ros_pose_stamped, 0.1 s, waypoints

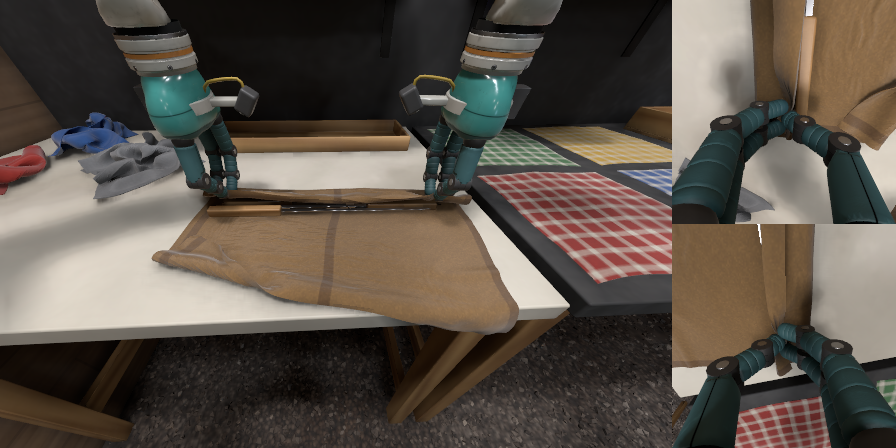R 470 -171 42, 11 0 -99, 99 -10 10, 0, tips 0 -7 146, 12 2 147, -12 3 147. L 492 151 42, 11 0 -99, -99 7 -11, 0, tips 0 6 145, 12 -4 146, -12 -5 146. Base. Head -3 40. Camera 193 -4 213, 77 -4 -64, -5 -100 0
right_pose: {position: {x: 0.4699, y: -0.1709, z: 0.0424}, orientation: {x: 0.739, y: 0.672, z: 0.040, w: 0.035}}
right_gripper: {position: 0.0000}
right_thumb: {thumb_x: 0.0000, thumb_y: -0.0073, thumb_z: 0.1457}
right_index: {index_x: 0.0115, index_y: 0.0021, index_z: 0.1472}
right_middle: {middle_x: -0.0115, middle_y: 0.0030, middle_z: 0.1469}
left_pose: {position: {x: 0.4918, y: 0.1507, z: 0.0416}, orientation: {x: -0.682, y: 0.729, z: -0.040, w: 0.040}}
left_gripper: {position: 0.0000}
left_thumb: {thumb_x: 0.0000, thumb_y: 0.0058, thumb_z: 0.1449}
left_index: {index_x: 0.0115, index_y: -0.0041, index_z: 0.1461}
left_middle: {middle_x: -0.0115, middle_y: -0.0052, middle_z: 0.1459}
base: {forward: 0.0000, left: 0.0000, turn_left: 0.000}
head: {pan: -0.051, tilt: 0.698}

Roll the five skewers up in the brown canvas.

right_pose: {position: {x: 0.4538, y: -0.1700, z: 0.0353}, orientation: {x: 0.739, y: 0.672, z: 0.036, w: 0.030}}
right_gripper: {position: 0.0007}
right_thumb: {thumb_x: 0.0000, thumb_y: 0.0189, thumb_z: 0.1301}
right_index: {index_x: 0.0115, index_y: -0.0198, index_z: 0.1349}
right_middle: {middle_x: -0.0115, middle_y: -0.0178, middle_z: 0.1354}
left_pose: {position: {x: 0.4735, y: 0.1514, z: 0.0349}, orientation: {x: -0.682, y: 0.729, z: -0.040, w: 0.038}}
left_thumb: {thumb_x: 0.0000, thumb_y: -0.0173, thumb_z: 0.1305}
left_index: {index_x: 0.0115, index_y: 0.0140, index_z: 0.1360}
left_middle: {middle_x: -0.0115, middle_y: 0.0126, middle_z: 0.1362}
base: {forward: 0.0003, left: 0.0000, turn_left: 0.000}
head: {pan: -0.049, tilt: 0.695}
